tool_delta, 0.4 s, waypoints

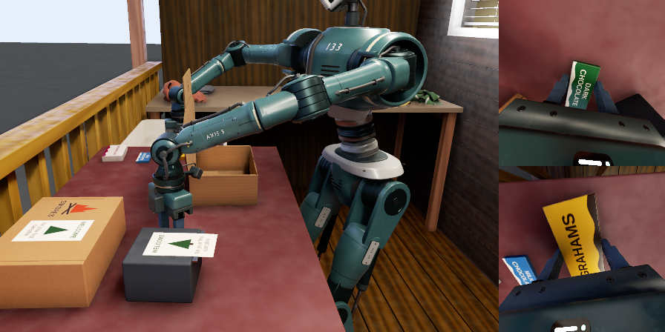R -250 462 1493, 0 100 0, 97 1 22, 70. L -169 462 829, -1 100 0, 66 1 -75, 48. Base. Camera 476, 0 33 94, 100 -1 0

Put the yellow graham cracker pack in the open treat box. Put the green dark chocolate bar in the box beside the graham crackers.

R500500500500500500497 L500500500500500500493 B500500500
